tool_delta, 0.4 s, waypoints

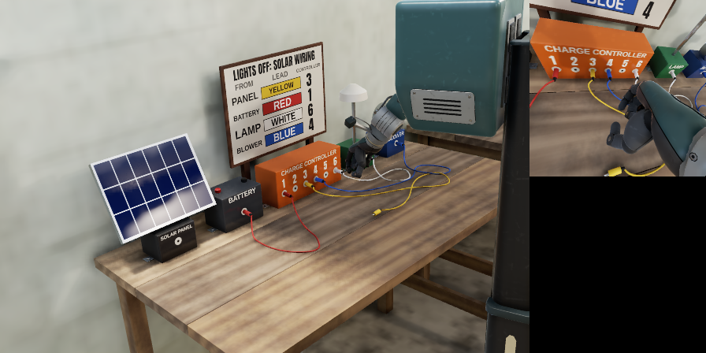R 209 670 1616, -31 94 -15, -21 8 97, 13, tips 17 27 107, 17 67 108, 6 43 74, -10 40 66, -21 39 59. Base. Camera 770, -3 37 93, 100 8 0

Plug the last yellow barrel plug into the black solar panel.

R405435532511498441501t500499500i499499500m500500499r500500500l501500500 B500500500
